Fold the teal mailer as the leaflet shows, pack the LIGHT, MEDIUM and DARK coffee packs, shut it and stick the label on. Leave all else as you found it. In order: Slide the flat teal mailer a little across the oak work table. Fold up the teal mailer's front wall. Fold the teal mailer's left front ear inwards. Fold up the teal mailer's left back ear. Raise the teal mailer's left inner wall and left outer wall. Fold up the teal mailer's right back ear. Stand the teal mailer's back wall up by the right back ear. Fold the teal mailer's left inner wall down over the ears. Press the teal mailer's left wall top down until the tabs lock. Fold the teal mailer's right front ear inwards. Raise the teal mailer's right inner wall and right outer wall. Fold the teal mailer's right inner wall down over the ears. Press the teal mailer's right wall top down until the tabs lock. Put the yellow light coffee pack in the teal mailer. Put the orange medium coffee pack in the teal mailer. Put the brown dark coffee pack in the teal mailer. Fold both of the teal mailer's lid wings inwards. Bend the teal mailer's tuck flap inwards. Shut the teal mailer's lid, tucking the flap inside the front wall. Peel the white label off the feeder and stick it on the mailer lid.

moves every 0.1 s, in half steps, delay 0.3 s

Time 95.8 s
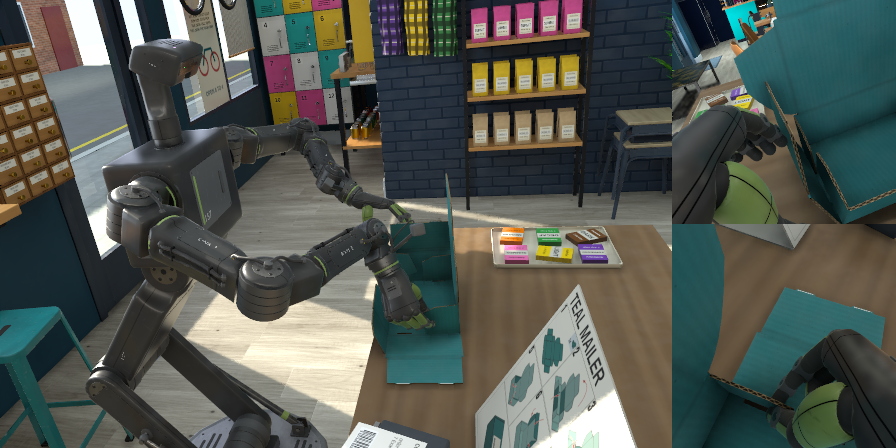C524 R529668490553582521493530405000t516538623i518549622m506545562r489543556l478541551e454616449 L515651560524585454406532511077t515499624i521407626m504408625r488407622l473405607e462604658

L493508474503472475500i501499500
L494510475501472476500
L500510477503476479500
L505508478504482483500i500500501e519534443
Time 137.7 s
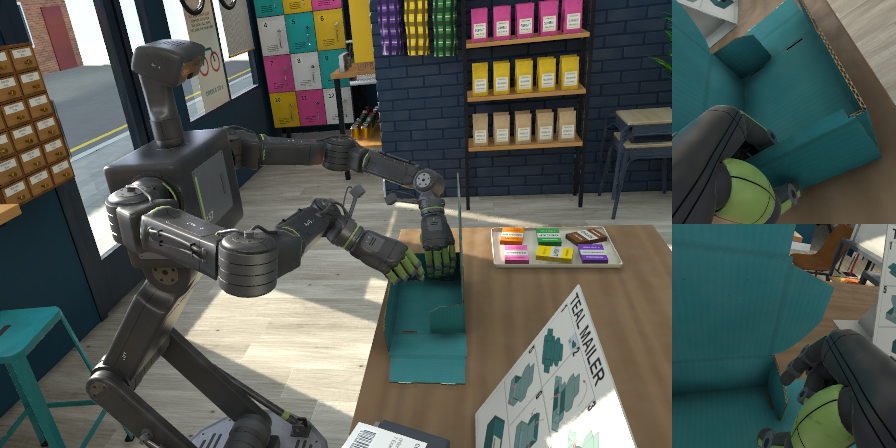C524 R520645502543588522572481433032t515515625i515580626m506543580r490540568l479539560e451598438 L539670547499600496503504600004t515461623i520444625m504441625r487438620l472421609e487610620

Rm500525503r500543506l492554507
Rm500510499r501518498l499526496
Rr500508498l502510496
R497498511497492499500t499512501i500489501m500490500r500490499l502484504
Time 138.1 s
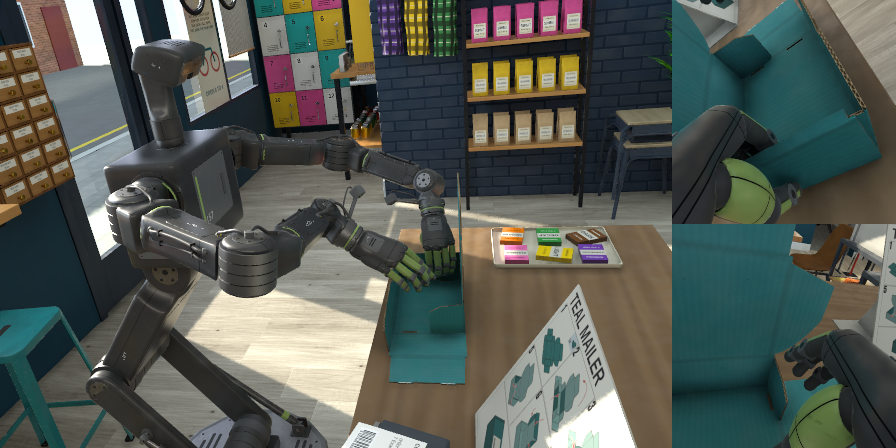C524 R520645502543588522572481433096t515489623i521605624m504601626r487594624l472584609e451598438 L539670547499600496503504600004t515461623i520444625m504441625r487438620l472421609e487610620

R495498534489480497500t499516501m500488500l501491504
R494500551485474495500t500515501i500487500m500488500r500488500l500494503
R496500557483470496500t500512500i500489500m500488500r500488500l500493501 Lm500505498l500501500
R495500555483470496500t500513500i500488500m500488500r500487500l500493501e519488523
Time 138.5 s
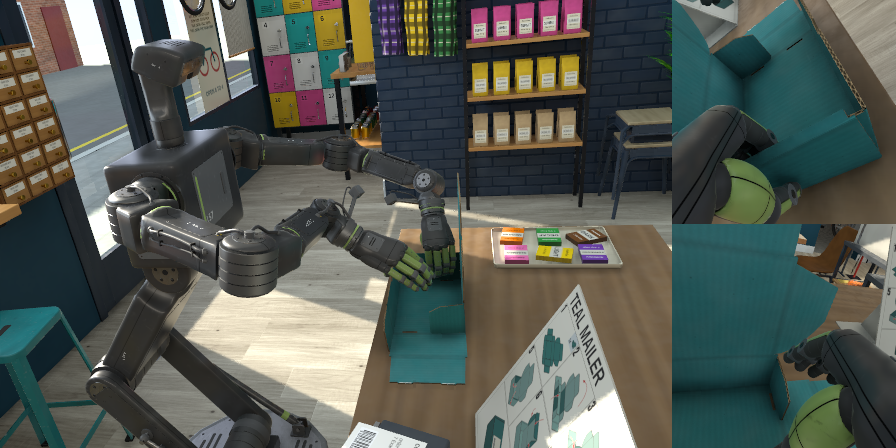C524 R520645503542588522575480437091t515494624i521599626m504599626r487599622l472592608e452598439 L539670547499600496503504600004t515461623i520444625m504441625r487438620l472421609e487610620

R495500553482470495500t500512500i500488500m500488500r500488500l500490500e520488528
R495500555485470495500t500503500i500499500m500500499r500496500l500499499e518490524
R495500555485470495500t501513498i500494499m500497499r500496500l500497500e518494529
R493500554483470496500t500501500i500498500m500499500e517494527
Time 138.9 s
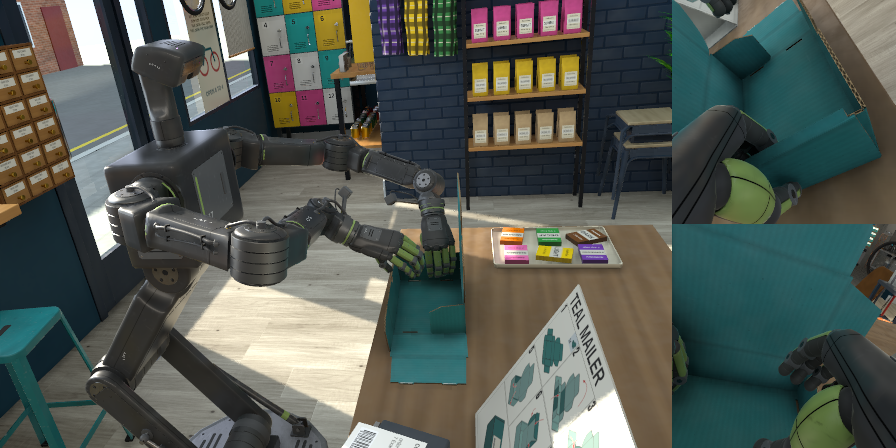C524 R519646515541589519585470458058t515511624i521584625m504584625r487583621l472583610e455597444 L539670547499600496503504600004t515461623i520444625m504441625r487438620l472422609e487610620

R495498553483470496500t501514498i500490499m500493500l500498500e517486527
R496500554483470496500t500497501i500498501m500497501e517488532
R495500555483470496500t500506499i500496500m500499500e516488530
R495500553485470495500t499493501i500502500m500499500e515490531
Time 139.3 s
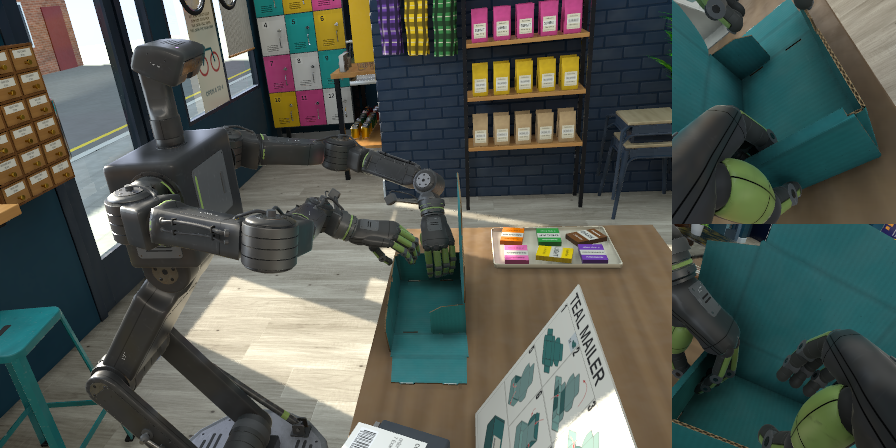C524 R518646527540590517591463482045t515519624i521579625m504580625r487578621l472580610e459595450 L539670547499600496503504600004t515461623i520443625m504441625r487438620l472422609e487610619

R494504551485470495500m500499500e515488531
R494506546485470495500
R497512540483472496500 Lm500504499r501503499l500501500
R497518530489480497500
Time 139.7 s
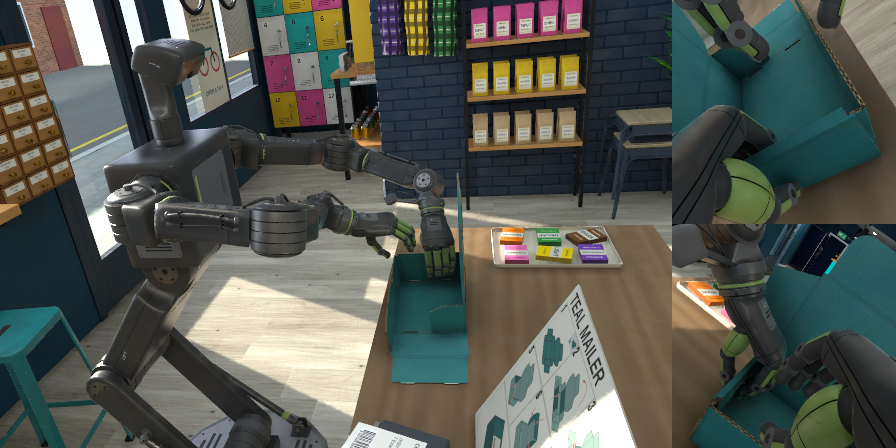C524 R517647539539591515591460507041t515521624i521575625m504577625r487578621l472580609e463592456 L539670547499600496503504600004t515461623i520443625m504440625r487438620l472422609e487610619

R498528523494490499500
R497524514
R499510506 Lm501505499r500503499l500502500
hold
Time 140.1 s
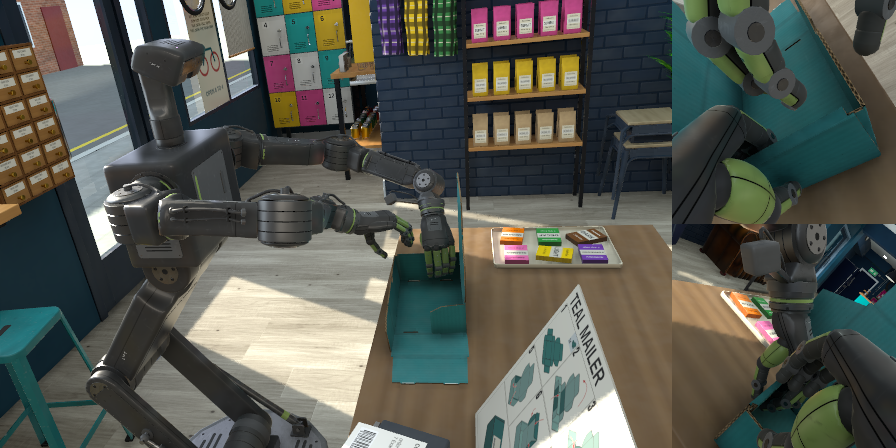C524 R517651547539591512587459527045t515517624i521577625m504577625r487578621l472580609e465591462 L539670547499600496503504600004t515461623i520443625m504440625r488438620l472423609e487610619

hold
R497498499
Li500512495l500502500
hold
hold
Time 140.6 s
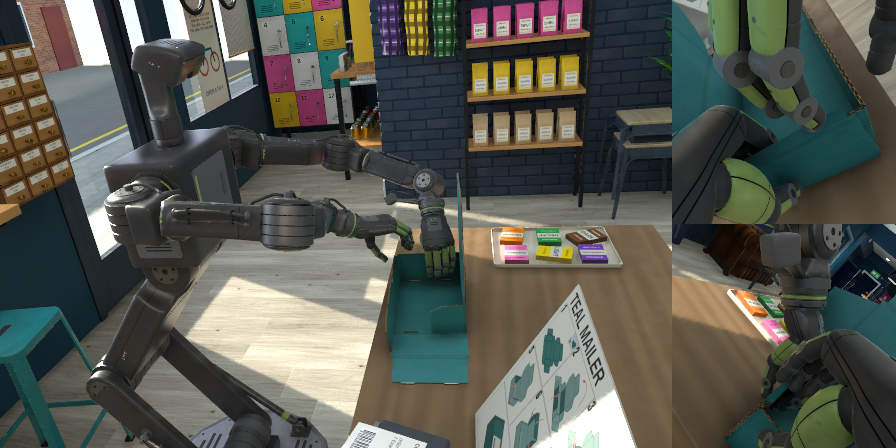C524 R517654549539591512587459527045t515517624i521577625m504577625r487578621l472580609e466594464 L539670547499600496503504600004t515461623i520443625m504440626r488438620l472425609e487610619

Lt504475488i500510497m500504499l500502500
Lt504478489i500509497m500503499
Lt504479490i499508497r500502499
Lt503481491i499508497l500501500
Lt503482492i499507498m500503499l500501500
Lr500502500
R499498498502498499500t500501500i500501500r500498500l500498500 Li500506498m500502499r500501500l500501500
R496500498502494496500t501505499i500498500m500499499 Lt503483493l500501500
R493502500505488492500t500504500i500496500m500496500r500496500l500496500
R491502501504486491500t501508499m500498500e493510481 Lt503484493r500502499l500501500
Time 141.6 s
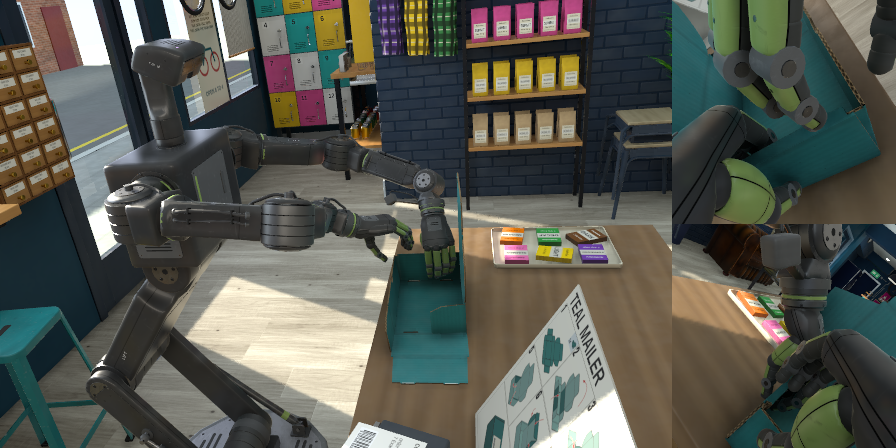C524 R517653549539591513587459528045t515517624i521577625m504577625r487578621l472579609e466594464 L539671547499600496503504600005t516461623i521442625m504439626r488437620l472428609e487610619

R490502499504486491500t500503500i500497500m500496500r500496500l500496500e493510485 Ll500501500
R493502500505486490500t500504500m500499500e492514484
R493504500504486491500t501512498i500494499m500496499 Ll500501500
R494508499501490494500t500502500i500499500m500499500
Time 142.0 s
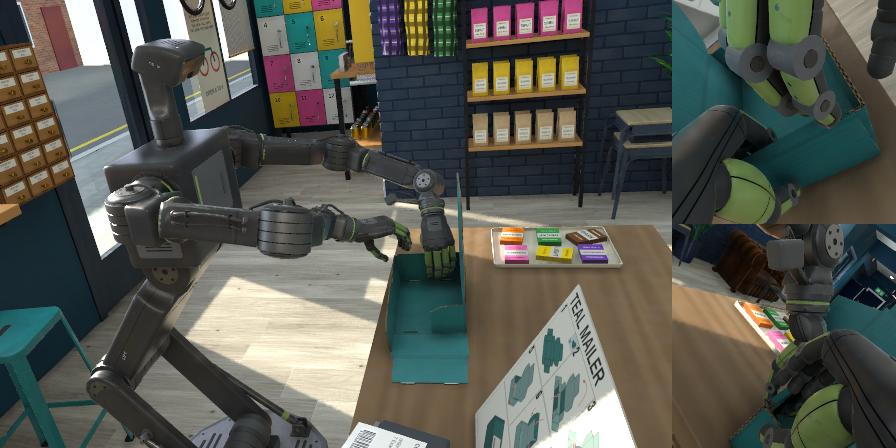C524 R516654549542589518582454534036t515523624i521573625m504574625r487574621l472576609e465596461 L539671547499600496503504600005t516461623i521442625m504439626r488437620l472429609e487610619

R499512498t500508498i500495499m500497499
R506510499t499492501i500502501m500500501
R512504497
R516498495
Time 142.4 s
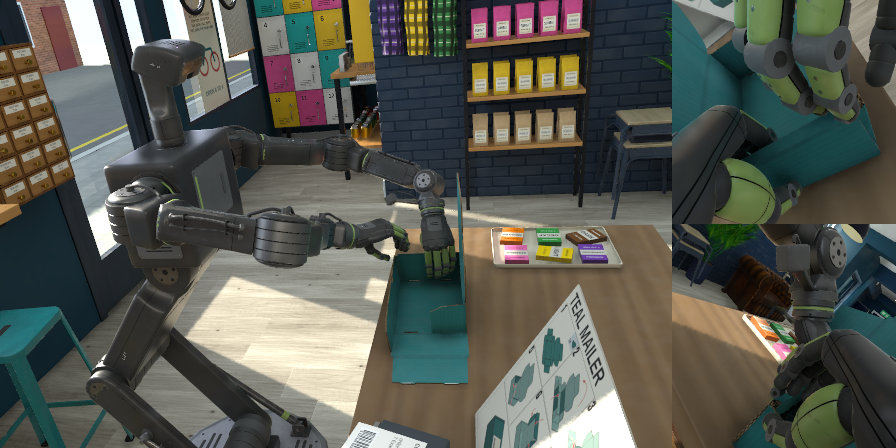C524 R515656549545586523577449539026t516530623i521570625m504571625r487572621l472574609e463598458 L539671547499600496503504600005t516461623i521442625m504439626r488437620l472430609e487610620

R516500495
R510506496
R499512498
R498518497
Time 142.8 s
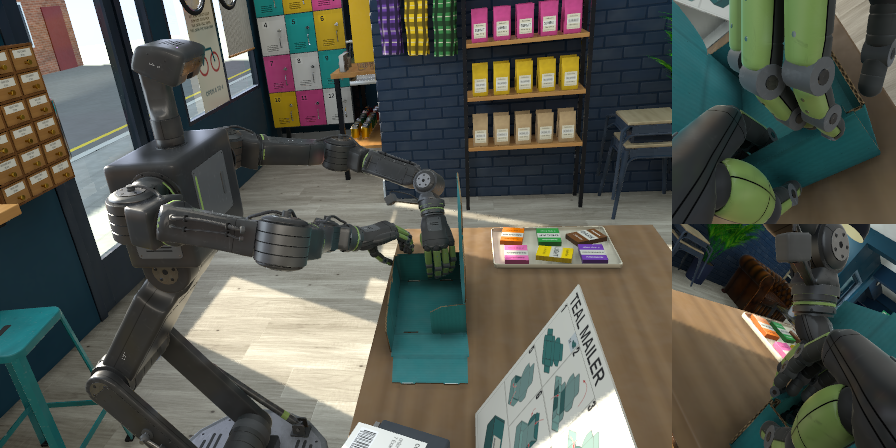C524 R518657549545586523577449539033t515523624i521571625m504571625r487572621l472574609e463599458 L539671547499600496503504600005t516461623i521442625m504439626r488437620l472430609e487610620

R499522498501500502500t499501500e500510504
R499526498i500499500m500500501r500496500l500496500
R499530498t500506500i500497500m500499501r500495500l500495500
R499534498t500507499i500496499m500498501
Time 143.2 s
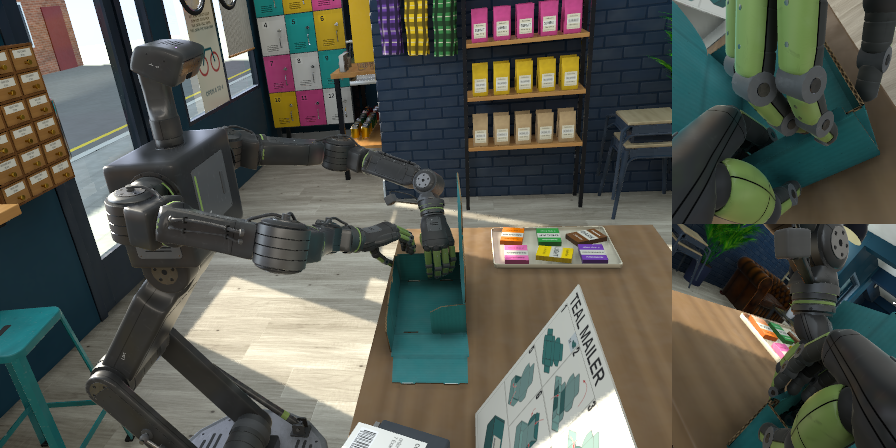C524 R519657549547585524576448539035t516522624i521571625m504572624r487572621l472574609e463601458 L539671547500600496503504600005t515461623i521442625m504439626r488437620l472430609e487610619

R501536497
R501534497
hold
Lt504485494m500504499l500501500
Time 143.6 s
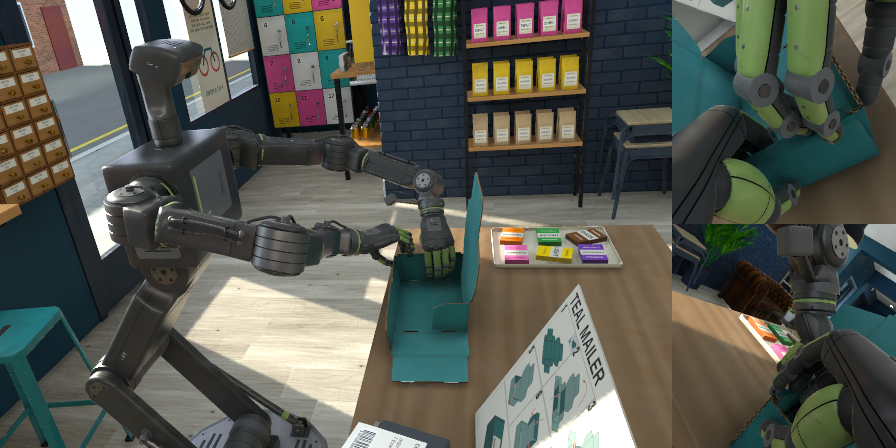C524 R519658549548584524575446539030t516526624i521567625m504575622r487567621l472569609e463603458 L539671547500600497503503600005t515460622i521442625m504439626r487437620l472430609e487610619

hold
hold
R502520499
R502510499 Ll500502500
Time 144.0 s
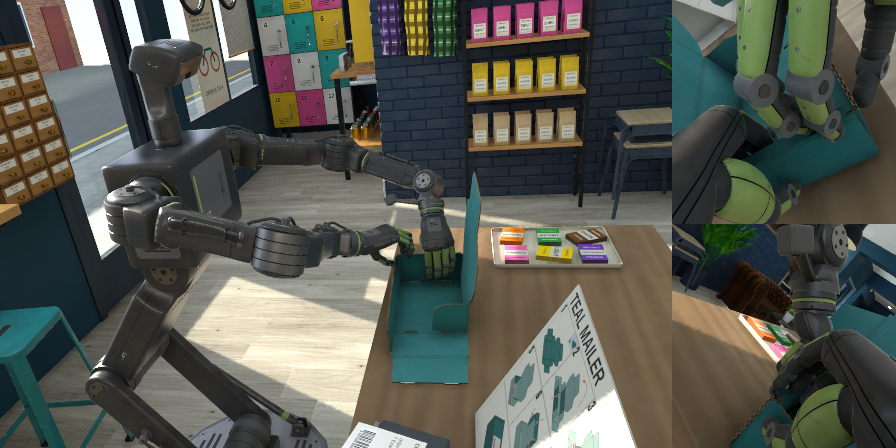C524 R519659549549584524574446539029t516527624i521567624m504575622r487567621l472569609e463603458 L539671547500600497503503600005t515460622i521442625m504439626r487437620l472431609e487610619

R502500499
R501494497
R500494496
R499498494 Ll500502500
R499510494t500501500i500501501
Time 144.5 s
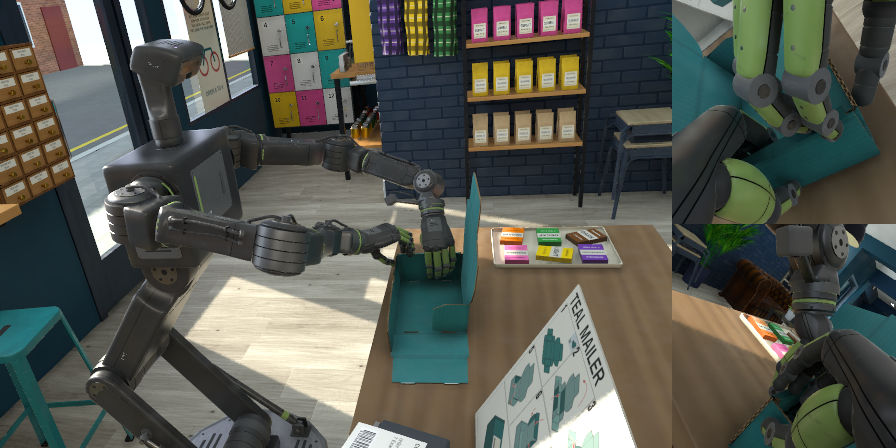C524 R519658549547585524576447539028t516527624i521567624m504572623r487567621l472569609e463602458 L539671547499600497503503600005t516460622i521442625m504439626r487437620l472432609e487610619

R497522495r500498500l500499500e499512503
R497532495t499499500e499514503
R498540497
Rt499498501i500501500 Lt504486495m500505498l501502500
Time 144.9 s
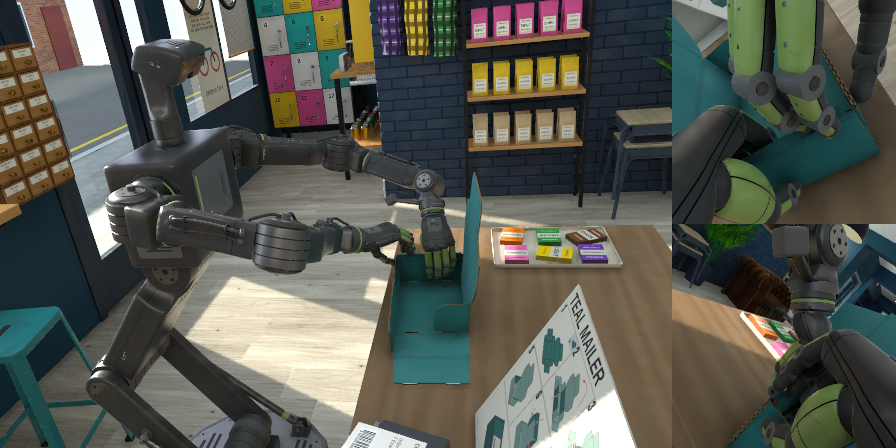C524 R519657548546586524576448539028t516527624i521567625m504572624r487567621l472569609e463601457 L539671547499600496503504600005t516460622i521441625m504439626r487437620l472434609e487610619

hold
R501534497t500501500i500499500
Rt500498500i500502500m500495503r500506500l501506500 Lt503489496i499506498m500504498l500501500
Rm500494504 Lt501496499i500502500m500501500r500501500
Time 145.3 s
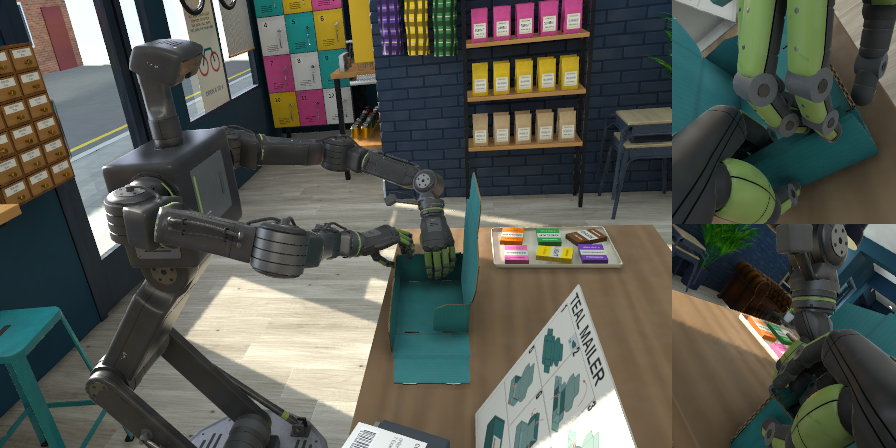C524 R519659548548584524574446539032t515526624i521569625m504575622r487565621l472568609e462603457 L539671547500600497503503600005t515460622i521441625m504439626r487437620l472434609e487610619

Rt500497500m500493504 Lt500501500i500499500m500499500r500499500l500499500
Rm500492504r500502500 Lt500502500i500498500m500497500r500497500l500497500
Rm500492504 Lm500498500
Rm500491504 Lr500499500l500499500
